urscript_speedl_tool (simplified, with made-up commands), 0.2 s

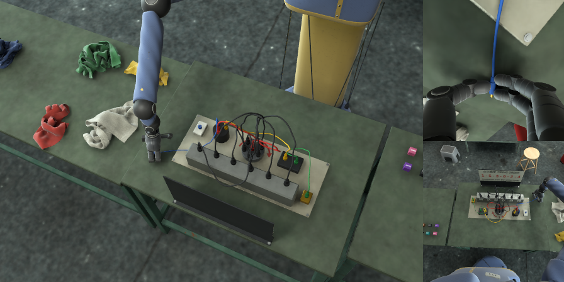R -429 1760 883, -14 99 -6, 8 -5 -100, 5, tips 0 -17 158, 15 11 159, -15 11 160. Base. Camera 2623, -8 88 47, 100 9 0

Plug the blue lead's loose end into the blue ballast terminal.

speedl(in_tool([-0.006, -0.008, -0.106, -0.22, 0.08, 0.12]), a=5)
rq_move(255)
set_thumb([0.000, 0.000, 0.000])
set_index([0.000, -0.005, 0.001])
set_middle([0.000, 0.000, 0.000])
set_base([0.000, 0.000, 0.00])
